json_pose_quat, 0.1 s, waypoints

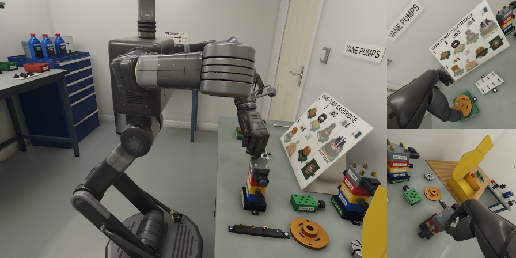R 390 -231 171, 0 1 -100, 37 -93 -1, 0, tips 16 37 124, 16 57 125, 6 45 63, -10 43 56, -22 41 51. L 414 190 248, 1 0 -100, -100 2 -1, 72, tips 15 -3 125, 23 -90 126, 6 -91 126, -10 -40 66, -22 -39 59. Base. Camera 246 -865 530, -7 91 -41, 99 9 4
{"right": {"position": [0.390, -0.231, 0.171], "rotation": [0.004, -0.982, -0.187, -0.003], "gripper": 0.000, "thumb": [0.016, 0.037, 0.124], "index": [0.016, 0.057, 0.125], "middle": [0.006, 0.045, 0.063], "ring": [-0.010, 0.043, 0.056], "little": [-0.022, 0.041, 0.051]}, "left": {"position": [0.414, 0.190, 0.248], "rotation": [0.002, -0.701, 0.713, -0.002], "gripper": 0.072, "thumb": [0.015, -0.003, 0.125], "index": [0.023, -0.090, 0.126], "middle": [0.006, -0.091, 0.126], "ring": [-0.010, -0.040, 0.066], "little": [-0.022, -0.039, 0.059]}, "base": [0.000, 0.000, 0.000]}

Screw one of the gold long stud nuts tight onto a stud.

{"right": {"position": [0.389, -0.231, 0.171], "rotation": [-0.004, -0.999, -0.048, -0.003], "thumb": [0.017, 0.046, 0.121], "index": [0.018, 0.047, 0.121], "little": [-0.021, 0.040, 0.052]}, "left": {"position": [0.414, 0.190, 0.247], "rotation": [-0.004, -0.700, 0.714, -0.005], "gripper": 0.073, "thumb": [0.015, -0.002, 0.125], "index": [0.023, -0.091, 0.126], "ring": [-0.010, -0.041, 0.065], "little": [-0.021, -0.039, 0.059]}, "base": [0.000, 0.000, 0.001]}
